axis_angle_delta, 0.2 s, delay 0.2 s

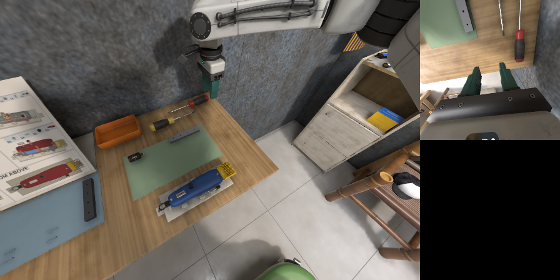R 907 -53 981, 1 0 -100, 100 2 1, 42. Base. Head -28 54. Camera 506 161 1304, 51 -27 -81, -47 -88 0

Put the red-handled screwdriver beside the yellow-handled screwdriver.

position: -0.2 0.1 0.1; rotation: 0.59 0.80 0.09 0.8
